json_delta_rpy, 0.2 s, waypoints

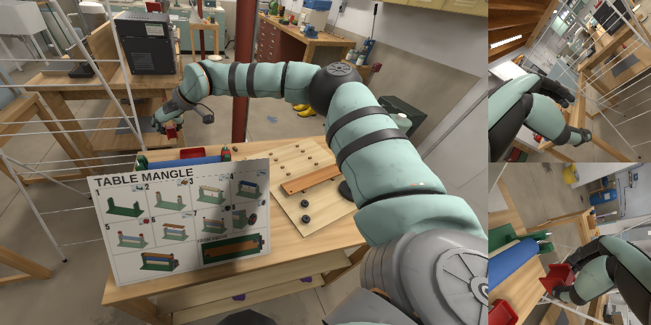R 653 -123 256, 41 -7 -91, 18 98 0, 25, tips 12 18 104, 18 55 106, 3 56 105. L 496 398 361, 39 0 -92, -92 0 -39, 46, tips 12 -10 105, 17 -69 106, 3 -69 105. Base. Head -31 37. Camera 141 -44 599, 59 -42 -69, -52 -85 7

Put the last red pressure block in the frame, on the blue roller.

{"right": {"position": {"x": 9.4, "y": 52.4, "z": -4.6}, "rotation": {"roll": -0.1, "pitch": -0.6, "yaw": -3.0}, "grip": 0.12, "thumb": {"thumb_x": 1.8, "thumb_y": 14.6, "thumb_z": -3.3}, "index": {"index_x": -0.6, "index_y": -10.6, "index_z": -3.1}, "middle": {"middle_x": 0.2, "middle_y": -3.4, "middle_z": -1.3}}, "left": {"position": {"x": -0.1, "y": 0.2, "z": -0.1}, "rotation": {"roll": -0.1, "pitch": 0.0, "yaw": 0.0}, "thumb": {"thumb_x": 0.1, "thumb_y": 0.1, "thumb_z": 0.0}, "index": {"index_x": 0.0, "index_y": -0.6, "index_z": -0.1}}, "head": {"pan": 0.1, "tilt": 0.0}}
